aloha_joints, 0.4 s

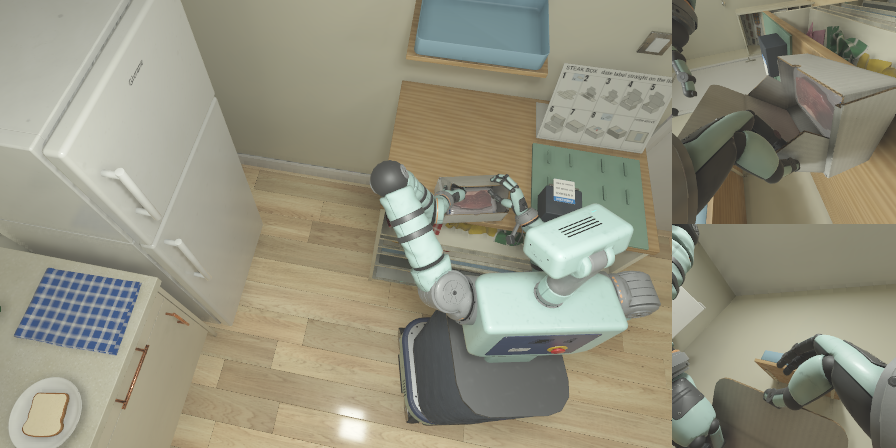R joints 4 -6 -29 137 19 -34 11, 402 18 1130, 70 65 -28, 38 -1 92, 32, tips 13 17 104, 18 62 105, 3 61 105. L joints 120 54 -141 131 -15 -53 95, 473 107 1008, 82 0 -58, -5 100 -6, 1, tips 11 -25 103, 17 -34 102, 4 -43 101. Torso joints 278. Base. Camera -258 495 2250, 44 0 -90, -3 -100 -1
[2.102, 0.946, -2.457, 2.287, -0.256, -0.932, 1.662, 0.01, 0.011, -0.025, 0.103, 0.017, -0.034, 0.102, 0.004, -0.043, 0.101, 0.062, -0.098, -0.503, 2.384, 0.339, -0.594, 0.185, 0.40, 0.013, 0.017, 0.104, 0.018, 0.062, 0.105, 0.003, 0.061, 0.105, 0.278, 0.000, 0.000, 0.000]

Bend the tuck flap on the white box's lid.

[2.098, 0.943, -2.459, 2.277, -0.266, -0.924, 1.661, 0.00, 0.016, -0.047, 0.095, 0.014, -0.014, 0.088, 0.004, -0.043, 0.101, 0.055, -0.144, -0.543, 2.365, 0.260, -0.599, 0.176, 0.40, 0.013, 0.016, 0.105, 0.018, 0.062, 0.105, 0.003, 0.061, 0.105, 0.278, 0.000, 0.000, 0.000]
